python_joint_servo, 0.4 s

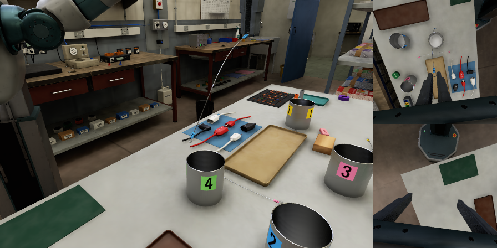R joints 105 13 -83 100 -74 97 -91, 521 28 1153, 0 0 -100, 0 100 0, 128. L joints -5 120 6 79 -65 97 -74, 446 695 1248, -3 6 -100, -92 -38 0, 11. Torso joints 731. Base. Camera 893 352 1269, -83 35 -43, 39 92 -1
right.servo_j([1.836, 0.233, -1.450, 1.748, -1.284, 1.699, -1.593])
right.gripper.move(0.128)
left.servo_j([-0.082, 2.088, 0.113, 1.384, -1.135, 1.694, -1.294])
left.gripper.move(0.011)
torso.move(0.731)
base.move(0.000, 0.000, 0.000)

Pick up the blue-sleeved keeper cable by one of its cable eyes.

right.servo_j([1.836, 0.233, -1.450, 1.748, -1.283, 1.699, -1.592])
left.servo_j([-0.183, 2.280, 0.104, 1.732, -1.428, 1.546, -1.194])
left.gripper.move(0.002)
